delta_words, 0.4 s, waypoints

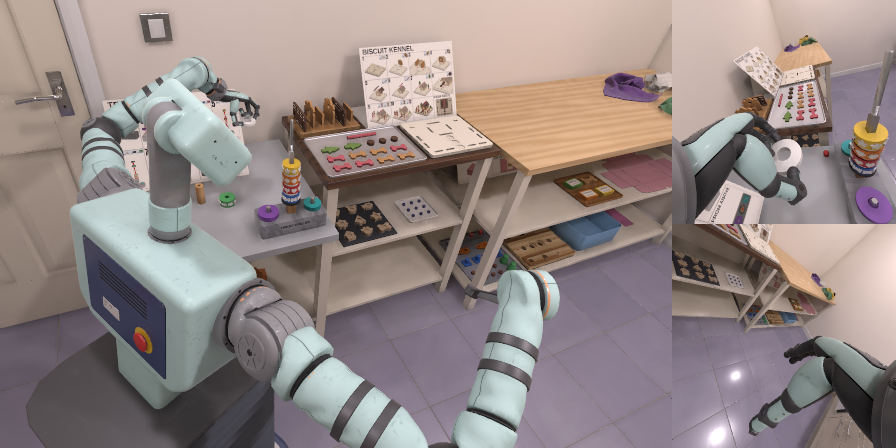R 380 674 518, 0 100 0, 63 0 78, 81, tips 13 -10 103, 18 89 104, 3 90 105. L -205 642 1163, 36 89 -28, -62 0 -79, 25, tips 14 -14 90, 13 -66 91, 5 -37 56. Base. Camera 942, 5 65 75, 100 -8 0

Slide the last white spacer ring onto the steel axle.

R right 1 tipaway 0t500500500i500500500 L right 116 up 82 near 61 cw 25 close 4t500498499i500503499m500500500 B500500500
